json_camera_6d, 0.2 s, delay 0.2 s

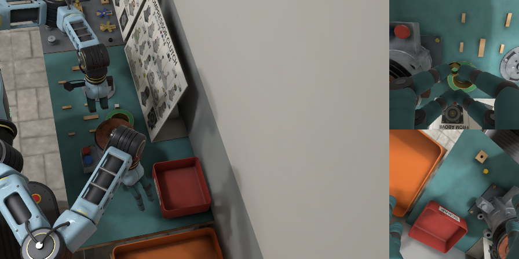R -185 152 1465, -13 55 83, -77 -58 26, 112, tips 19 -74 126, 19 74 126, -19 74 126, -19 -74 126. L -300 -75 1673, -13 56 82, -29 -81 50, 7, tips 18 12 129, 19 -11 130, -19 -4 130, -19 6 130. Base. Camera 1553, 13 -55 -82
{"right": {"position": [-0.185, 0.152, 1.465], "rotation": [-0.621, 0.604, -0.500, -0.773, -0.579, 0.260], "gripper": 0.112, "thumb": [0.019, -0.074, 0.126], "index": [0.019, 0.074, 0.126], "middle": [-0.019, 0.074, 0.126], "ring": [-0.019, -0.074, 0.126]}, "left": {"position": [-0.300, -0.075, 1.673], "rotation": [-0.948, 0.178, -0.264, -0.293, -0.812, 0.505], "gripper": 0.007, "thumb": [0.018, 0.012, 0.129], "index": [0.019, -0.011, 0.130], "middle": [-0.019, -0.004, 0.130], "ring": [-0.019, 0.006, 0.130]}, "base": [0.000, 0.000, 0.000]}

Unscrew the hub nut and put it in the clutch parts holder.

{"right": {"position": [-0.186, 0.152, 1.465], "rotation": [-0.621, 0.603, -0.501, -0.773, -0.578, 0.262], "gripper": 0.112, "thumb": [0.019, -0.075, 0.126], "index": [0.019, 0.074, 0.126], "middle": [-0.019, 0.074, 0.126], "ring": [-0.019, -0.074, 0.126]}, "left": {"position": [-0.367, -0.092, 1.767], "rotation": [-0.950, 0.168, -0.263, -0.283, -0.819, 0.499], "gripper": 0.000, "thumb": [0.018, -0.001, 0.124], "index": [0.019, 0.011, 0.118], "middle": [-0.019, 0.018, 0.116], "ring": [-0.019, -0.016, 0.117]}, "base": [0.000, 0.000, 0.000]}
